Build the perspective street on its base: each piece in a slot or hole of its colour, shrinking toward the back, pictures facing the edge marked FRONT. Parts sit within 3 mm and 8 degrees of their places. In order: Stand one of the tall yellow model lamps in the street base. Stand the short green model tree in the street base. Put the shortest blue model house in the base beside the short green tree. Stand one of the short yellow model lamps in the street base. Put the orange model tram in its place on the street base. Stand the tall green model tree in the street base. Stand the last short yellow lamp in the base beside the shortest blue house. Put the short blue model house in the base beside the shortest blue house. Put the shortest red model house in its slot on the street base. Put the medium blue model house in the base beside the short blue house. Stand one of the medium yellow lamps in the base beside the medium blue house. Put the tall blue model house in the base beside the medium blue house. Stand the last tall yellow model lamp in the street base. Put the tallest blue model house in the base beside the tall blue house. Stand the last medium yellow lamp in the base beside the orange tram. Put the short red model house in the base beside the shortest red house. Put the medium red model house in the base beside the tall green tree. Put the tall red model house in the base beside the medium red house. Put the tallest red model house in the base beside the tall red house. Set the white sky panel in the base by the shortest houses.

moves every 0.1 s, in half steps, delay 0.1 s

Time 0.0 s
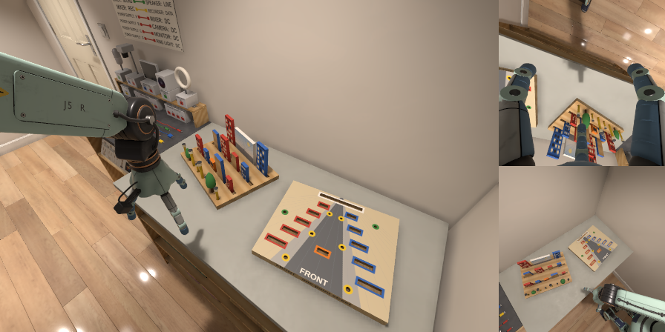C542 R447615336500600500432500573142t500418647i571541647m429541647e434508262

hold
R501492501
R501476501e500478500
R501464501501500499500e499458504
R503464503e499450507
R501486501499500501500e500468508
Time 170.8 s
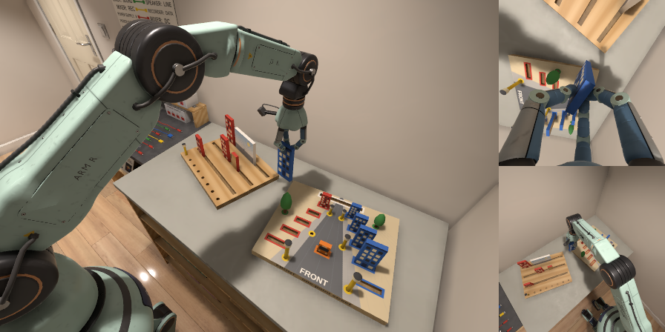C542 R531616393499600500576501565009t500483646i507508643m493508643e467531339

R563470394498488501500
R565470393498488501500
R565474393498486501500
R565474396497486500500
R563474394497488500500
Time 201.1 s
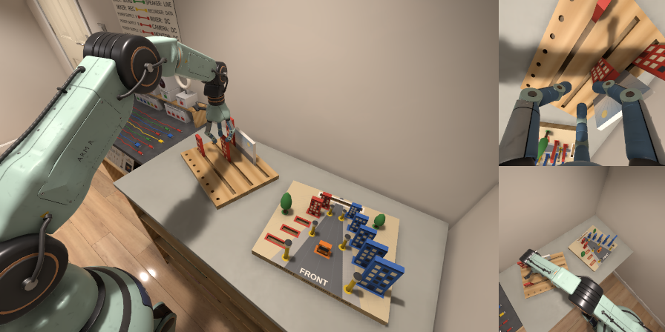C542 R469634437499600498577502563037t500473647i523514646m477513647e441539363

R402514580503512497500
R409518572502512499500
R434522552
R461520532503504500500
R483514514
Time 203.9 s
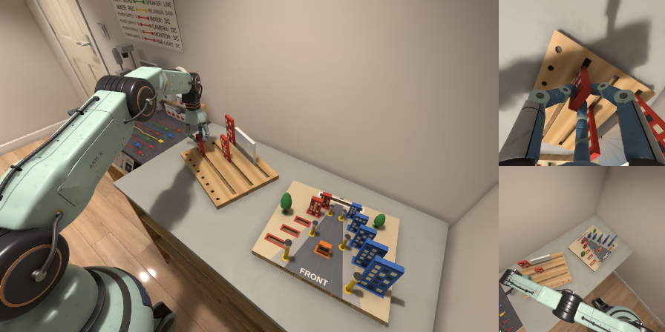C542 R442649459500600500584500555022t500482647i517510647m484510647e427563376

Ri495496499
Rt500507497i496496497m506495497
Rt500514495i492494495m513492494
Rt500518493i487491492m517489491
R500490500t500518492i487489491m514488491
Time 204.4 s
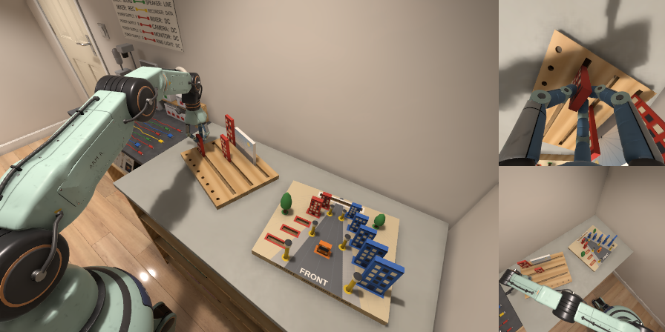C542 R442649458500600500584500555014t500483647i511509646m489509646e427563376

R500472500t500516492i488489491m512488491
R510450490i490489492
R527434473498496501500m510489492
R552428453498492501500
R574434432498490501500i491490494
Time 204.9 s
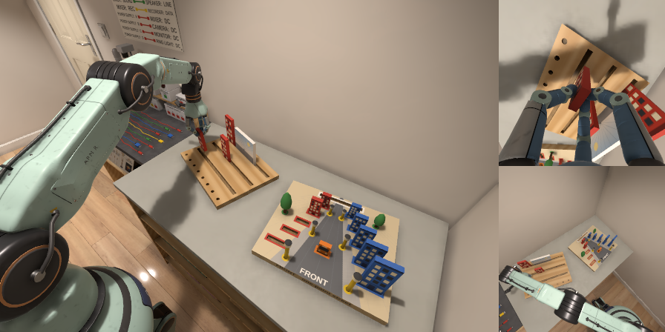C542 R446637454500600500583500556009t500484647i507508644m494508644e429555373

R584446419498490501500
R588456415498490501500
R591462415498488501500
R594466413498488501500
R594470410498488501500
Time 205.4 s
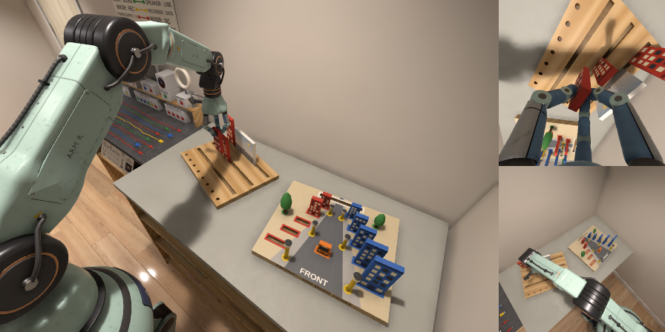C542 R470624432499600500576501565009t500484647i507508644m494509644e439532359

R593474411497488500500t500517492i492490494m509488493
R593474414497488500500
R596476412497488500500
R594478413498488501500
R593478411498488501500
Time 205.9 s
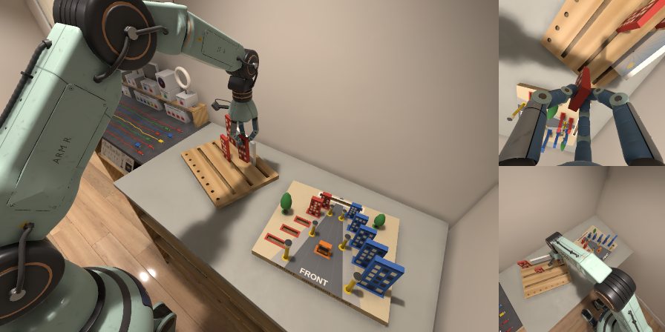C542 R493618410498600499569502572009t500484648i507508645m494508644e450521344

R594478410497486500500
R594478413497486500500
R596478412497488500500
R593478411497488500500
R589488417497488500500
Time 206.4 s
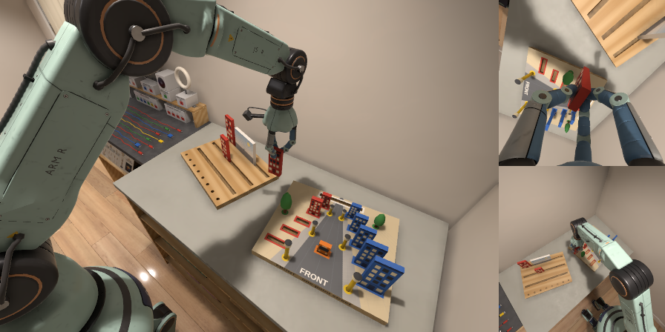C542 R522611383497600497559504581009t500484648i507508645m494508644e460519333

R585504421498490501500i493489494m508487493
R574536432500490500500
R557574446499492498500
R539600463
R524614478499498498500
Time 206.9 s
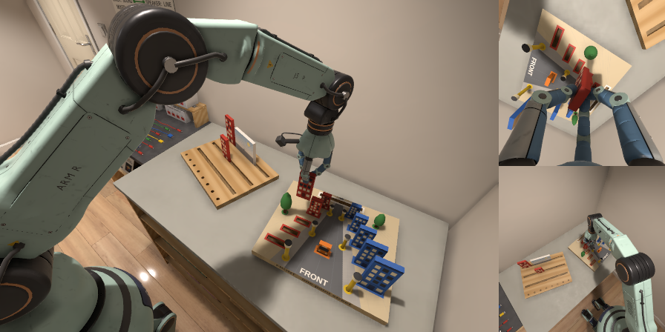C542 R541621364497600496551505586009t500484648i507508645m494508644e472525326

R511600488
R503570495
R500540500
R498518501
R500506500
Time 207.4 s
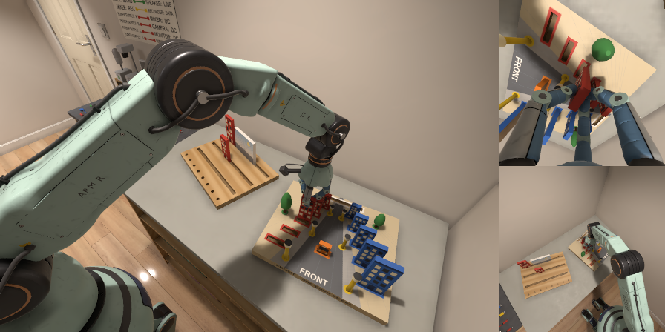C542 R544641362498600496551505586009t500484648i507508645m494508644e479536328

Rt500518490m507487493
hold
hold
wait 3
R497502500
R496506498498500501500
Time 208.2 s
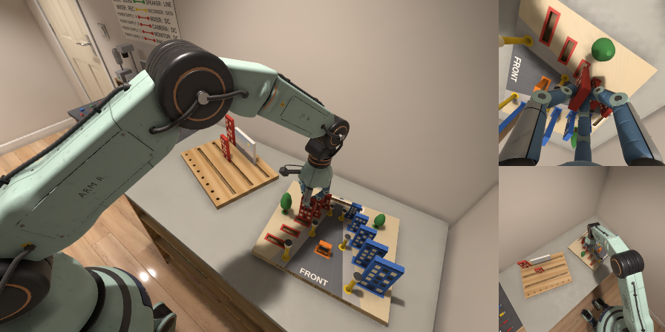C542 R544642362498600496551505586008t500484647i507508644m494508644e479536328

R496506498t500519491i494489495m507486494
R496506498
R496508498498502501500
R499508498
R500508500
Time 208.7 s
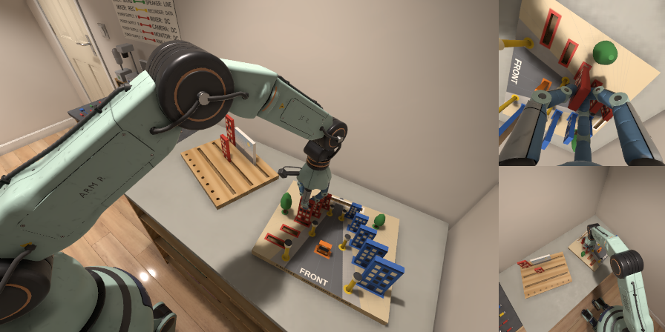C542 R543643361497600495551506586008t500483648i507507645m495508645e479537328

R500508500
R500510500
R500510500
R500510500
R499510498
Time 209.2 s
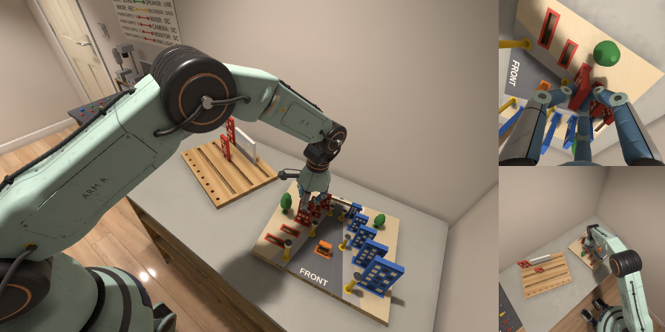C542 R543646361497600495551506586008t500483648i508507645m495508645e480538329

R500510500
R500508500
Rt500520490i495490495m506486493
hold
hold
Rt500510495i497495498m504494497
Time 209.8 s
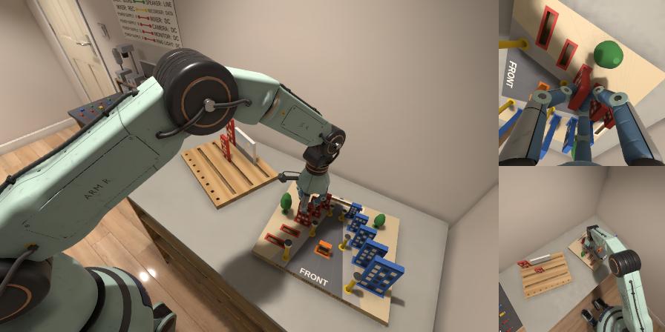C542 R543648361497600495551506586008t500483648i508507645m495508645e480539329

Rt500501500i500500501m500500501
Rt500498500i502501500m498501500
Rt500496500i504502500m496502500
Rt500491499i510504500m488505500
Rt500489498i515506501m483506501
Rt500494499i511504501m487504501
Rt500499499
